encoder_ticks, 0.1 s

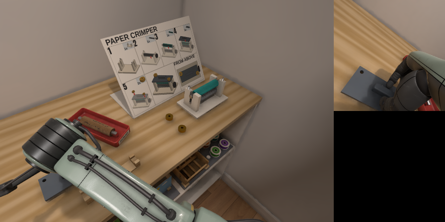R joints -57 5 97 -16 -69 27, 401 428 40, 0 0 -100, 86 51 0, 11, tips 20 34 148, 21 77 149, 8 52 88, -13 48 79. Torso joints 740. Base. Camera 123 191 513, 72 -7 -69, -8 -100 2
1400,2105,3157,1862,1262,2361,11,20,34,148,21,77,149,8,52,88,-13,48,79,740,0,0,2048

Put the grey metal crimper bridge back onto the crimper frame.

1400,2104,3155,1861,1266,2362,16,20,31,148,20,81,150,8,52,90,-13,48,81,740,0,0,2048
